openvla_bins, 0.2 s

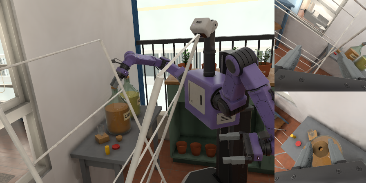R -154 -41 1603, -51 86 -2, -44 -25 86, 41. L 331 216 928, -95 12 28, 13 -67 74, 94. Base. Camera 780, -9 -94 -32

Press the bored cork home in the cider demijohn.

128 130 128 128 128 128 84 128 128 128 128 128 128 255 128 128 128
